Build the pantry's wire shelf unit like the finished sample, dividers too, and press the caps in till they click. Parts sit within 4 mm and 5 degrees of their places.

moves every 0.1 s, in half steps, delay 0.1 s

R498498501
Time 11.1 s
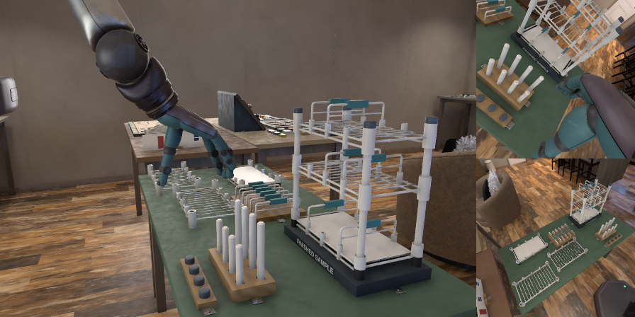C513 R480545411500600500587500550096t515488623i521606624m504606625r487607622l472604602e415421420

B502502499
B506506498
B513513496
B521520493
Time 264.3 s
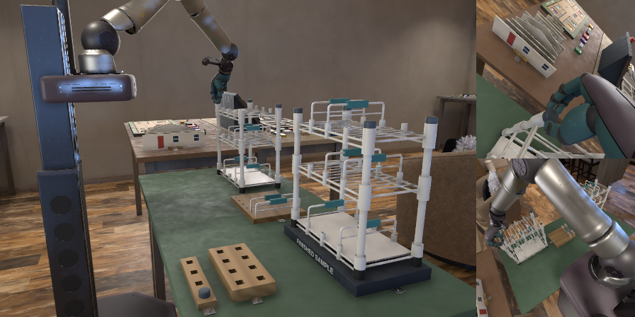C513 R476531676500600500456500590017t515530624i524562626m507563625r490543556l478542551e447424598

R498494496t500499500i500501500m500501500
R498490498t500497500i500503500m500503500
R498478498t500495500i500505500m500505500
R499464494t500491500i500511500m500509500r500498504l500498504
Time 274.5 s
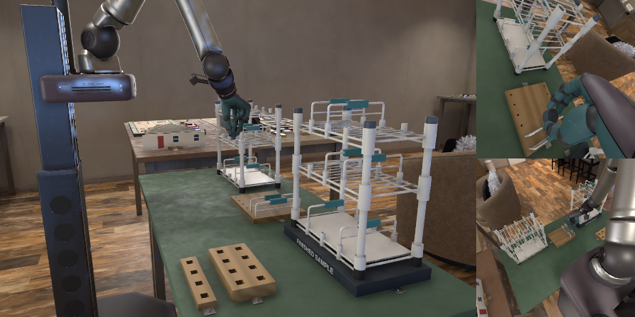C513 R497546550500600500548500588017t515530624i524562625m507562625r490543556l478542551e451413529

R515434640502466500500
R513434640502466500500
R513434638502468500500
R513436638500468500500
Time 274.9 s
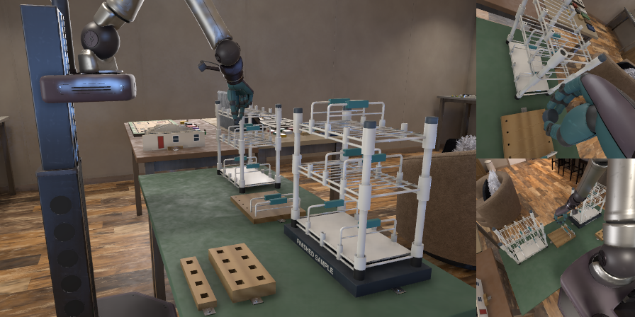C513 R499536572500600500531500595017t515530624i524562625m507562625r490543556l478542551e449408543

R514438636500470500500
R512448628500474500500e493496562
R512462614500480500500e501502550
R507488585502484500500
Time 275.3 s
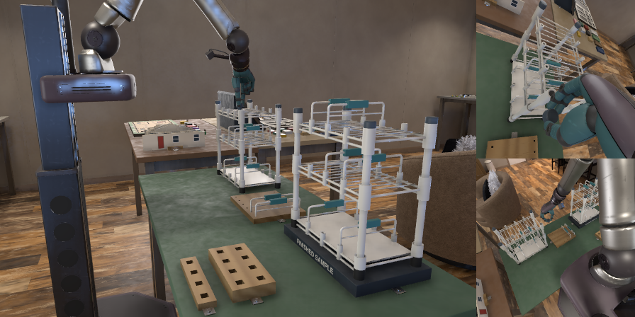C513 R502526594500600500514500599017t515530624i524562625m507562625r490543556l478542551e447406555

R504510555
R501516526502494500500
hold
hold
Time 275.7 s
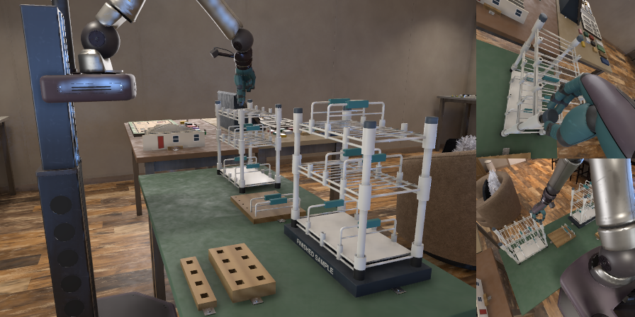C513 R503526606500600500507500600017t515530624i524562625m507562625r490543556l478542551e449408560

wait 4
R498500496
hold
hold
R498498496t502511498m499494498
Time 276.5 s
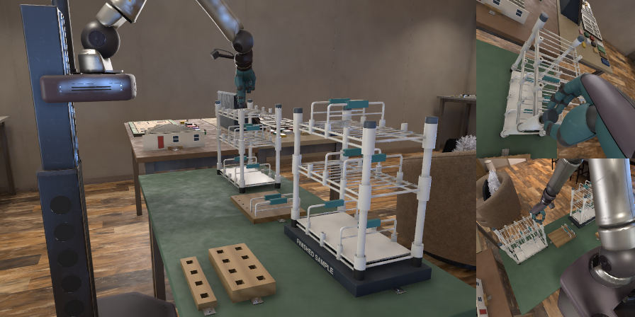C513 R503526606500600500507500600017t515530624i524562625m507562625r490543556l478542551e450408560

hold
hold
R496504498
R496508498498500500500
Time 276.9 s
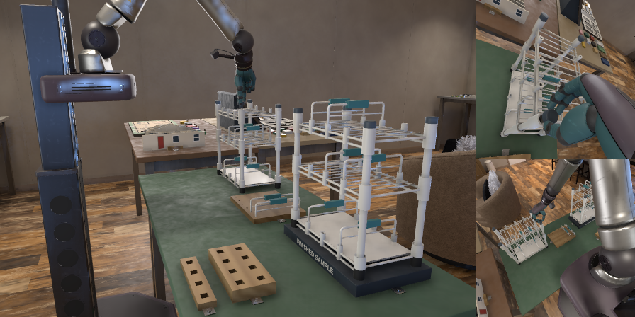C513 R503526605500600500507500600017t516530625i524562625m506562625r490543556l478542551e450408559

R496512498
R496514498
R498514500
R498514500
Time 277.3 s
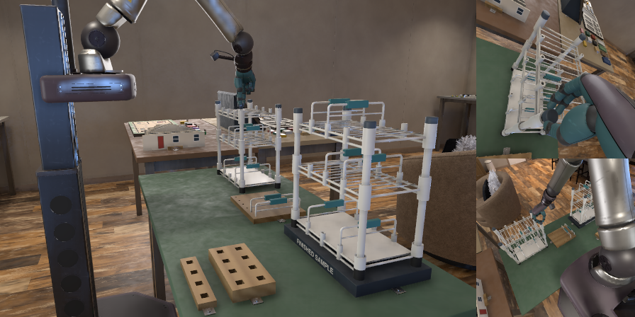C513 R503528605500600500507500600017t516530625i524562625m506562625r490543556l478542551e451409560

R498512500
R498510498
R498506498
hold
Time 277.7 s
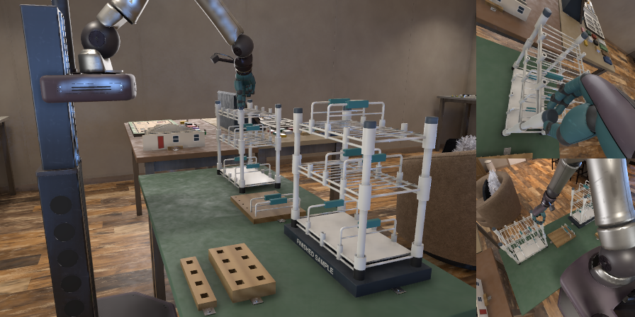C513 R503530606500600500507501600017t516530625i524562625m506562625r490543556l478542551e452410560

Rt500511497i499494499m500495498
hold
hold
Rt500506499i500497499m500497499
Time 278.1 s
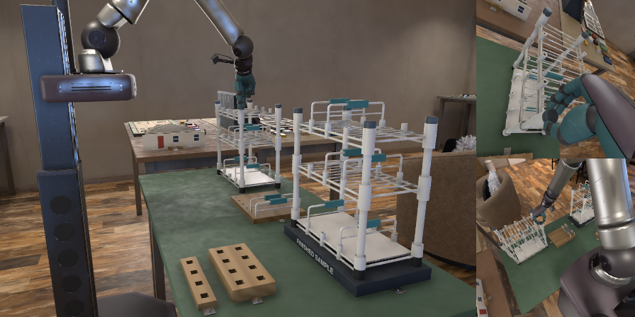C513 R503531605500600500507500600017t516530625i524562626m506562625r490543556l478542551e452410560

R498496498t501500500i500500499m500499500
Rt500498500i500502500m500502500
R498492498t500496500i500504500m500504500
R496484498t500492500i500509500m500509500r500499502l500499501
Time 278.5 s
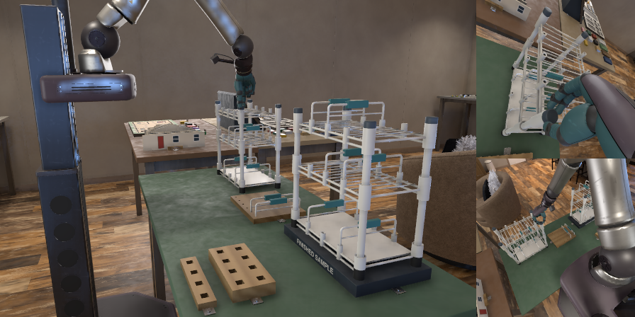C513 R503530605500600500507501600020t516528625i524563626m506563625r490543556l478542551e452410560

R498474498t500494500r500497503l501497503
R498472500i500505500r500499505l501498505
R498474500t500500499i500501500m500501500r500499504
R498482500l500500502
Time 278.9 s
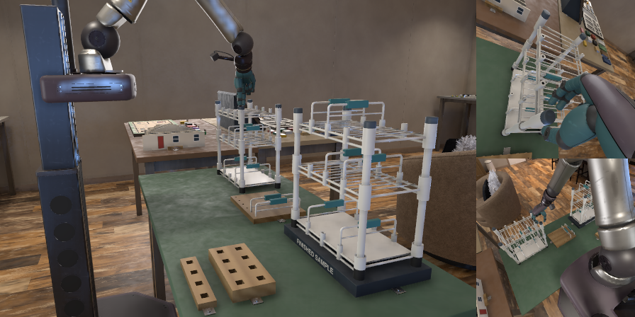C513 R503527605500600500507500600035t515522625i524572626m506571626r490541559l479539554e450408560

Rr500500502l500500502
Rr500500502
Rr500500502
Rr500500502l501500502
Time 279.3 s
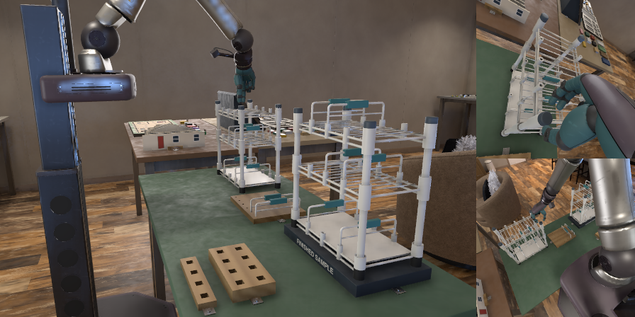C513 R503525606500600500507500600035t516522624i524571626m506572626r490541563l478539557e449407560

Rr500500502
Rt499504501i500494500m500495500r500499502l500500502
R498502498l500500501
Rt500504500i500494500m500495500
Rt500506500i500494500m500495500
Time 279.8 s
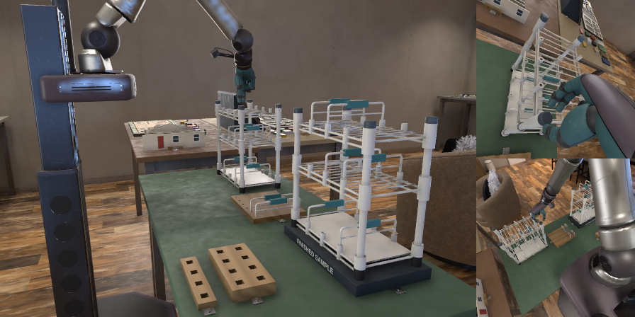C513 R503525605500600500507501600027t515525625i524566626m506567626r490540566l479539559e449407560

Rt500506500i500494500m500495500
Rt500505500i500494500m500494500
Rt500505500i500494500m500494500
Rt500505500i500494500m500494500
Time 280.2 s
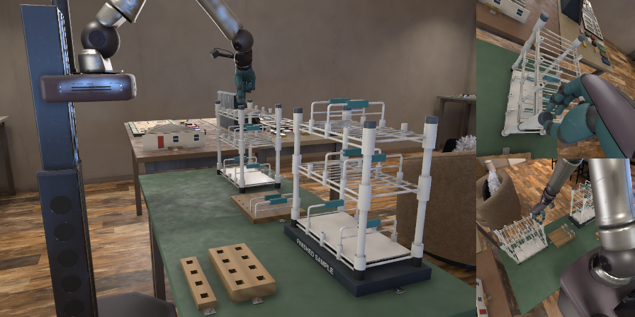C513 R503526605500600500507500600013t515532625i524559626m506560626r490540566l479539559e449408560

Rt500505500i500493500m500494500
Rt500506500i500494500m500494500
Rt500506499m500495499
Rt500506499i499498499
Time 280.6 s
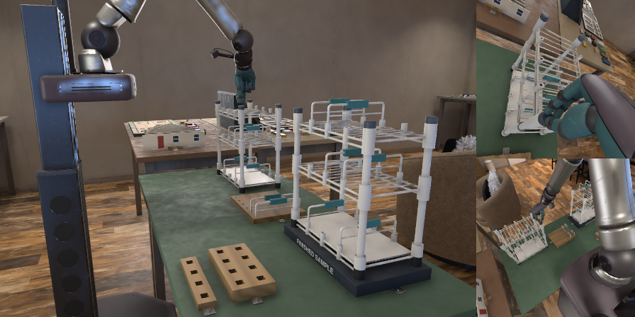C513 R503526605500600500507500600000t515538625i524552626m506553626r490540566l479539559e449408560

Rt500504499i499497499m500498499
Rt501507497i499496498m500497498r500501498l500500498
Rt501508497i499495498m500496498r500500497l501500498
Rl501500498
Rl501500498
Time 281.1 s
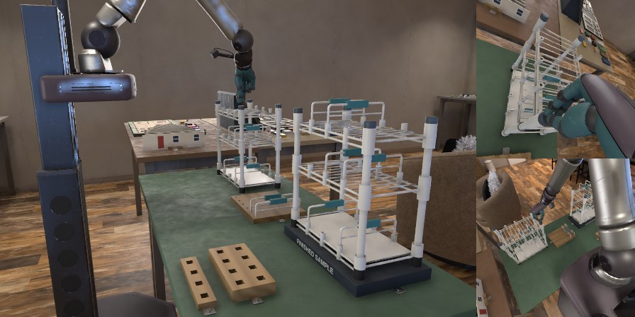C513 R503526605500600500507500600000t515542623i524550625m506550624r490540564l479539558e449408560

hold
Rl500499498
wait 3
Rl501500499
hold
hold
R500504500
R502508502
R502512502
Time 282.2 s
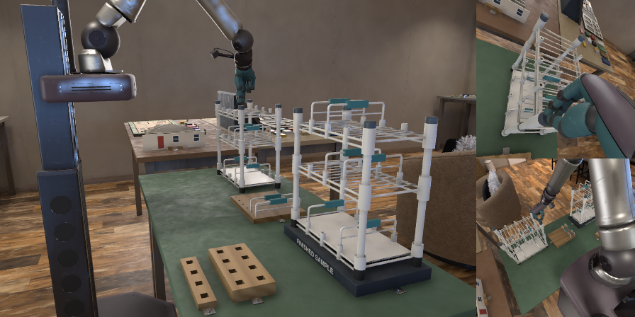C513 R503526605500600500507501600000t515542623i524550625m506550624r490540563l479538554e449408560

R500510502
R498508500
R498508498
R498510498
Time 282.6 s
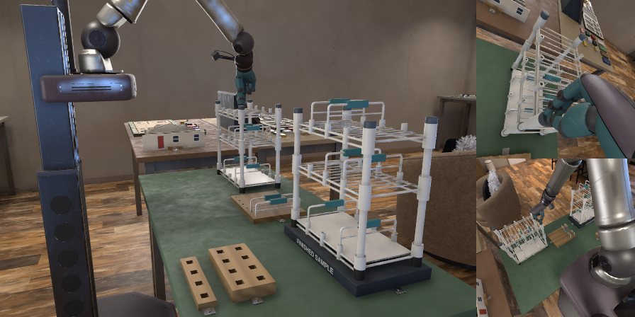C513 R503528606500600499507501600000t515542623i524550625m506550624r490540563l479538554e451409561

R498514498
R496520498i499498499
R496526496
R496532496500500500500t501505498
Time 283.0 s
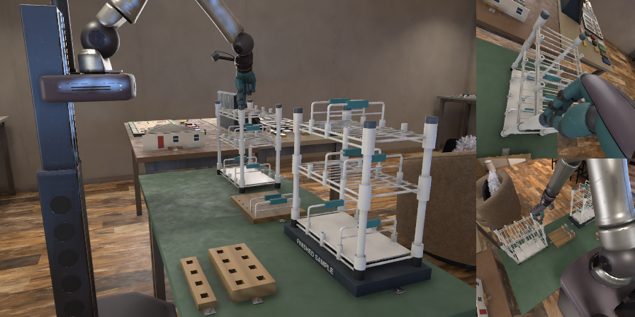C513 R503528606500600500507500600000t515542623i524549625m506550624r490540563l479538554e451409561

R496534496
R496538496e519520488
Rt501505499i500499500e519520488
hold
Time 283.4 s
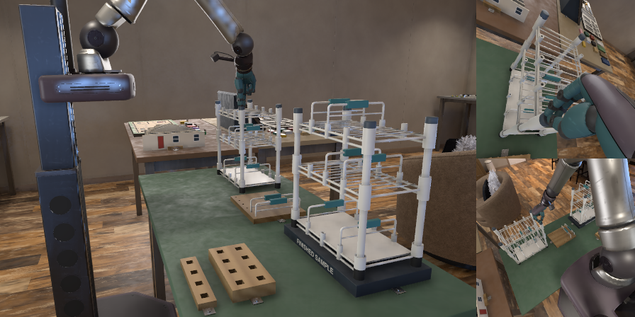C513 R503528606501600501507499600000t515542623i524549625m506550624r490540563l479538554e452410560

R497538494t501503500
hold
hold
R496540496
R496542496
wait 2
R497536494
R497528494
R496522496
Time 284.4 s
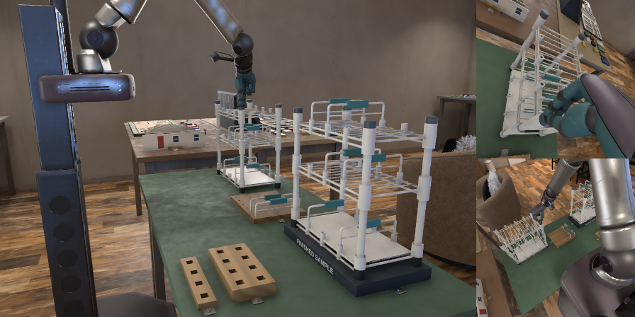C513 R503528606501600501507499600000t515542624i524549625m506550624r490540563l479538554e452410560

R496514496
R496508498
R498502498500500500500
R498500498
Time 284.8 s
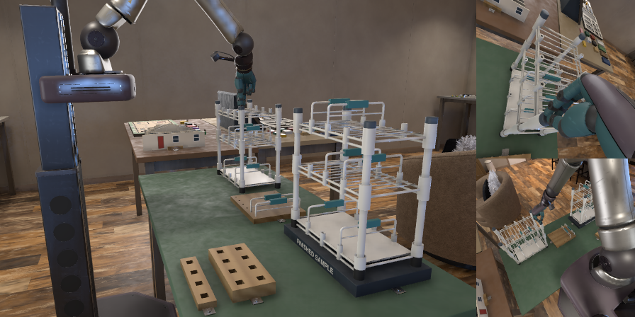C513 R503528606500600500507500600000t515542624i524549625m506550624r490540563l479538554e451410560

R496496498
R496494498
R496490498
R496486498
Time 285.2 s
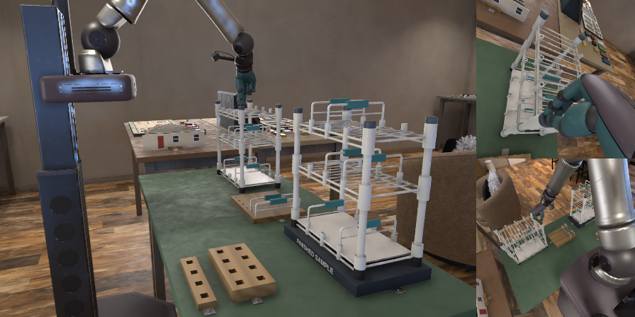C513 R503528606500600500507500600000t515542624i524550625m506550624r490540563l479538554e451409560

R498480498
R506470501
R519462506
R545464515500498500500
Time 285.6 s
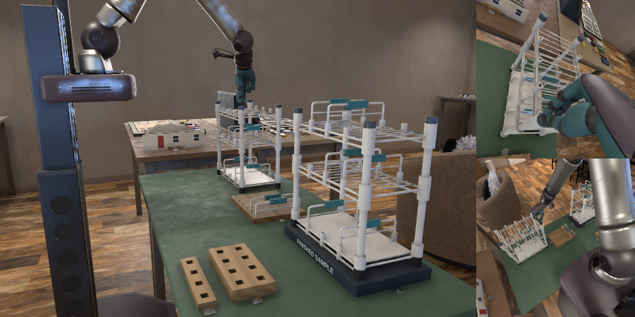C513 R503525606500600500507500600000t515541624i524550625m506550624r490540563l479538554e449408560

R570472526500496500500
R597482535500494500500
R612490542500494500500e561566533
R622498545500494500500e569582534
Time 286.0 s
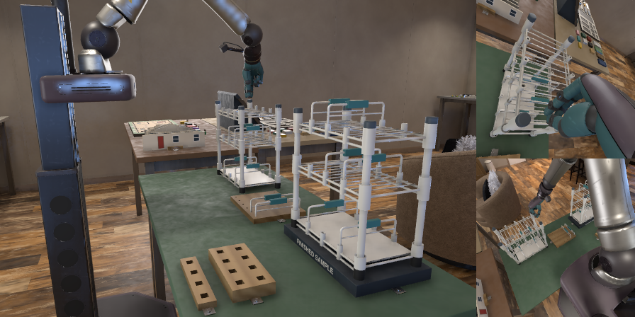C513 R513520610500600500505500600000t515541624i524550625m506550624r490540563l479538554e451410563

R620502545500494500500e569592532
R608510540
R591520534500496498500
R564528523
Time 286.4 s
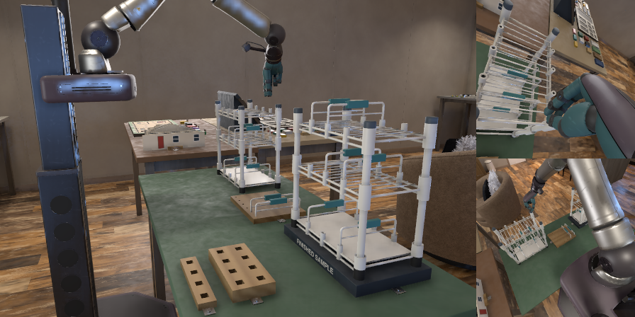C513 R532520617499600500502500600000t515541624i524550625m506550624r490540563l479538554e462424569

R537532512
R516528504
R506522501
R500516500
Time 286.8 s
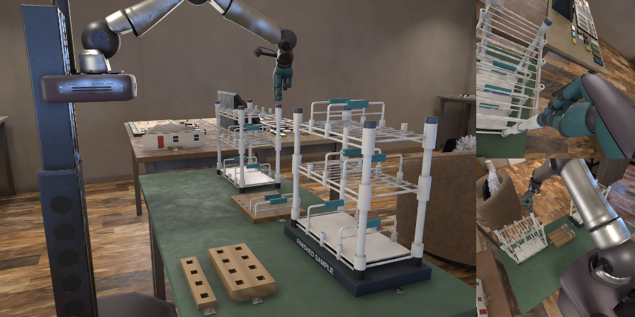C513 R540525620500600500501500600000t515541624i524550625m506550624r490540563l479538554e468434571

R500512500
R498510498
R498508498
R496512498
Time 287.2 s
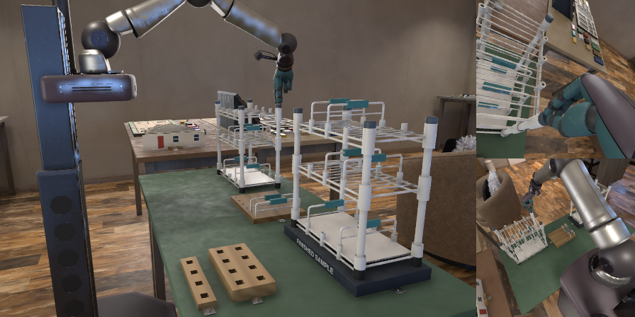C513 R541528620500600500501500600000t515541624i524550625m506550624r490540563l479538554e468435572

R496518496
R496526496
R496534496
R496540496t500502500
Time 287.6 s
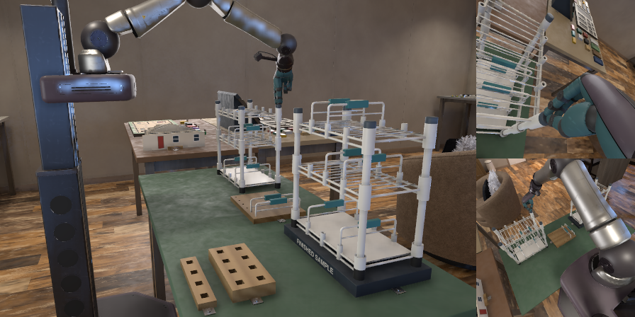C513 R541528620501600500501500600000t515542624i524550625m506550624r490540563l479538554e469436572

R494546495
R495548493
R495550493t500502499
R495552493
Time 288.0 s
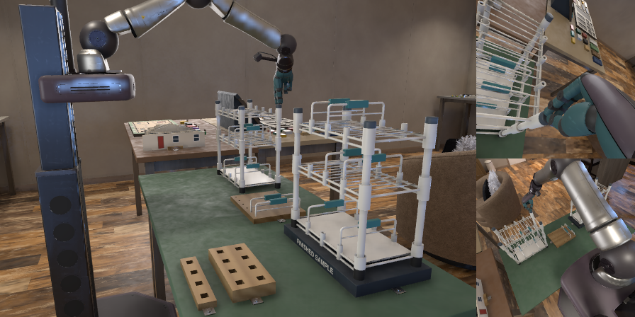C513 R541528620501600501501499600000t515542624i524550625m506550624r490540563l479538554e469436572

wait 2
R495544493
R495534493
R494526495
R496518496t500502500
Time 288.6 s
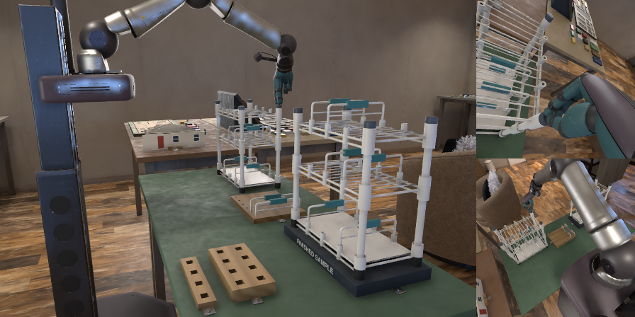C513 R541528620501600501501499600000t515541624i524549625m506550624r490540563l479538554e469437572

R496510496i500499500e503502494
R496504496e503500492
R496498498
R496496498
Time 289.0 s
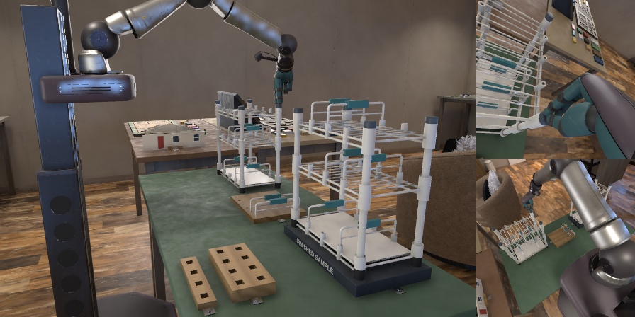C513 R541528620500600500501500600000t515542624i524550626m506550624r490540563l479538554e469436572

R496492498
R496490498
R496484498
R496480500
